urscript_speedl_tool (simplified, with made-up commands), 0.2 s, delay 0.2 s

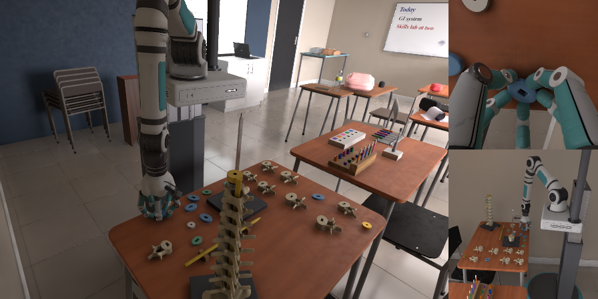R -175 557 660, 0 100 0, -99 0 14, 36, tips 0 -26 146, 18 -6 144, 16 20 146, -15 20 146, -23 -8 146. Base. Camera 574, 2 44 90, 100 -5 0

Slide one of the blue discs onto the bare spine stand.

speedl(in_tool([0.002, 0.001, -0.097, 0.00, 0.00, 0.00]), a=5)
rq_move(221)
set_thumb([0.000, 0.000, 0.000])
set_index([0.000, 0.000, 0.000])
set_middle([0.000, 0.000, 0.000])
set_ring([0.000, 0.000, 0.000])
set_little([0.000, 0.000, 0.000])
set_base([0.000, 0.000, 0.00])
